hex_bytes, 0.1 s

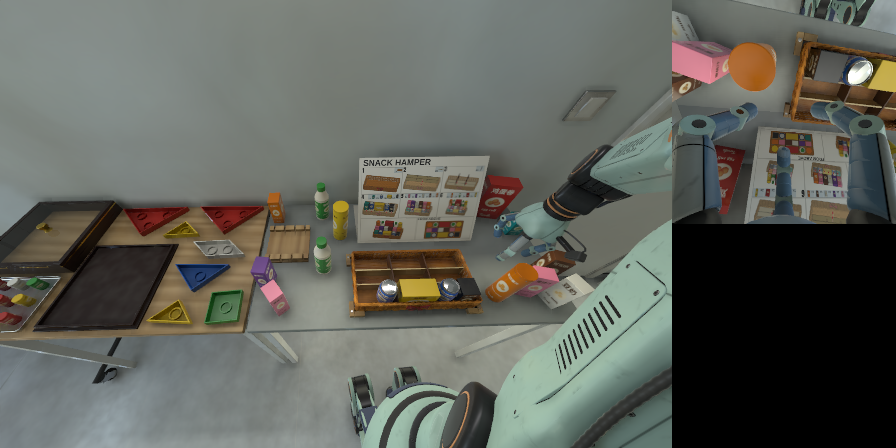R 453 496 320, -6 100 4, -94 -7 34, 69, tips 0 -42 146, 37 21 146, -37 21 146. Base. Camera 1490, 0 78 63, 100 0 0

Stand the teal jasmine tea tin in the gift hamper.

70479884482D7F091E841800800800800800800800800800800800800
